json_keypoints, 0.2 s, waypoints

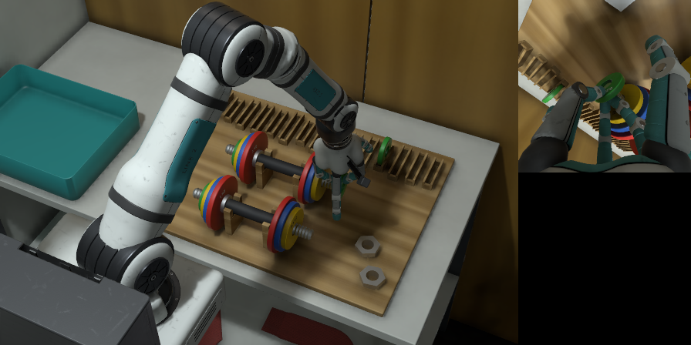R 606 -141 113, 22 0 -97, 0 100 0, 7, tips 0 -12 146, 89 -29 145, 6 9 146, -6 9 146, -90 -29 145. Base. Camera -482 -537 1354, 60 33 -73, 45 -89 -3
{"arm": {"points": [578.8, -141.0, 229.9, 605.6, -154.2, 112.9, 605.7, -127.5, 113.0], "thumb": [0.0, -11.6, 145.5], "index": [89.2, -28.8, 144.7], "middle": [6.4, 9.4, 145.5], "ring": [-5.9, 9.3, 145.7], "little": [-89.7, -29.1, 145.3]}, "base": [0.0, 0.0, 0.000]}

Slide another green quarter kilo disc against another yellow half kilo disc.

{"arm": {"points": [578.1, -140.8, 230.9, 605.1, -151.6, 113.5, 605.2, -120.8, 114.7], "thumb": [0.0, 14.4, 126.5], "index": [89.3, -28.8, 144.6], "middle": [-5.8, -10.5, 129.5], "ring": [6.3, -12.5, 128.7], "little": [-89.5, -28.9, 145.4]}, "base": [0.0, 0.1, 0.000]}
